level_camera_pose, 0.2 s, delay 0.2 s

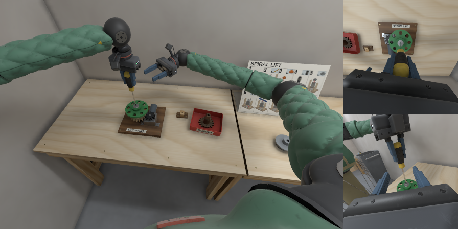R -101 439 621, -78 7 -62, -62 0 78, 62. L -184 428 553, 0 100 1, -95 -1 32, 29. Base. Head -18 49. Camera 720, 0 76 65, 100 0 0
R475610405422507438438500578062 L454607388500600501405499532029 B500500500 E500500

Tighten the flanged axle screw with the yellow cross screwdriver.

R475610405422506438438500578062 L454605388499600501401499484000 E501500
